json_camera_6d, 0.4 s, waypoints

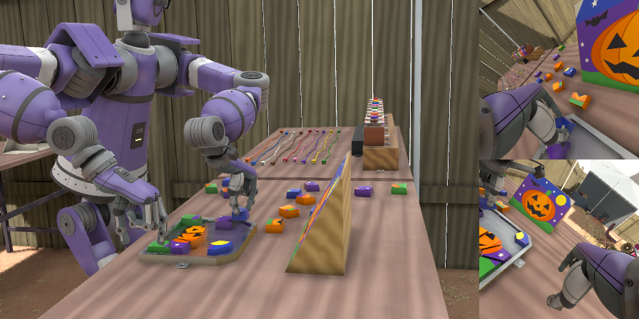R -177 142 926, 6 98 19, 98 -3 -20, 34, tips 14 13 124, 15 80 126, 7 44 74, -10 40 66. L 8 114 1203, 1 97 23, -67 18 -72, 14, tips 16 -25 124, 16 -65 125, 7 -44 63, -10 -42 56. Base. Camera 1252, -6 -98 -20
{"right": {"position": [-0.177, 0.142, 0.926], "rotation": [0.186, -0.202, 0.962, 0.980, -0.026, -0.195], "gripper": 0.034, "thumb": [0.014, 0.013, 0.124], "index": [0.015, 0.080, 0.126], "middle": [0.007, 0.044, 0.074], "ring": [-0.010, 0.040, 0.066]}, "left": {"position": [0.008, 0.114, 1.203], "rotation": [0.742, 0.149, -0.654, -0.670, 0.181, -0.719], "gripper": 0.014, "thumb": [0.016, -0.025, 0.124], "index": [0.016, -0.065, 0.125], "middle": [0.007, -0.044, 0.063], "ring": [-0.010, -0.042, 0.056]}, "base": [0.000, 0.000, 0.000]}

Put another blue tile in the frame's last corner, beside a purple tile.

{"right": {"position": [-0.177, 0.142, 0.926], "rotation": [0.186, -0.202, 0.962, 0.980, -0.026, -0.195], "gripper": 0.034, "thumb": [0.014, 0.013, 0.124], "index": [0.015, 0.080, 0.126], "middle": [0.007, 0.044, 0.074], "ring": [-0.010, 0.040, 0.066]}, "left": {"position": [0.012, 0.128, 1.204], "rotation": [0.742, 0.204, -0.638, -0.669, 0.181, -0.720], "gripper": 0.000, "thumb": [0.017, -0.035, 0.121], "index": [0.017, -0.055, 0.122], "middle": [0.007, -0.044, 0.063], "ring": [-0.010, -0.042, 0.056]}, "base": [0.000, 0.000, 0.000]}
